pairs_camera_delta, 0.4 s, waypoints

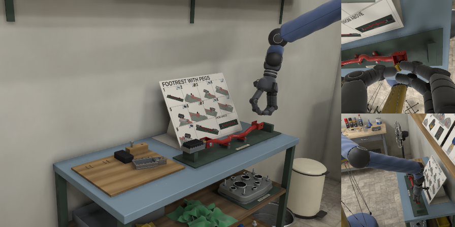R 415 5 1579, -23 97 0, 84 20 50, 0, tips 0 -14 159, 15 12 160, -15 5 158. Camera 1370, 3 -96 -28

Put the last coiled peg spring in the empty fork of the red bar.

position x=+0 y=+1 z=+1 rotation rx=+0.2 ry=+0.0 rz=-0.3 grip=-1 thumb thumb_x=+0 thumb_y=+5 thumb_z=-2 index index_x=+0 index_y=-8 index_z=-4 middle middle_x=+0 middle_y=-2 middle_z=+0
